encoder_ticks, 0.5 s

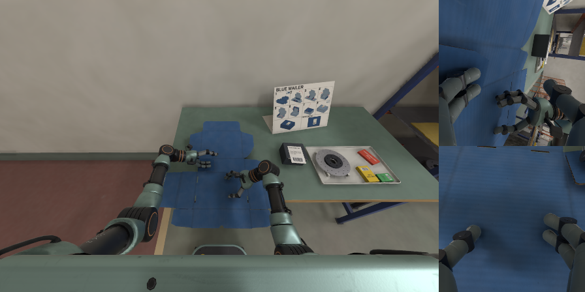R joints 3 -4 87 38 -91 -6, 431 -51 822, 0 68 -74, 99 9 8, 79, tips 0 -49 146, 12 48 147, -12 48 147. L joints 22 2 60 67 -79 86, 559 42 881, 15 -89 -42, 5 -42 91, 80, tips 0 49 145, 12 -47 146, -12 -48 147. Torso joints 789. Base. Head 0 52. Camera 123 0 1545, 62 0 -78, 0 -100 0
2084,1998,3043,2482,1018,1976,79,0,-49,146,12,48,147,-12,48,147,2295,2066,2736,2815,1153,3021,80,0,49,145,12,-47,146,-12,-48,147,789,0,0,2048,2048,2634

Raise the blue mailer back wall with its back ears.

2087,1996,3015,2475,1033,1964,81,0,-48,147,12,48,147,-12,54,148,2305,2067,2717,2817,1155,3015,81,0,49,145,12,-49,146,-12,-48,147,788,0,0,2048,2047,2634
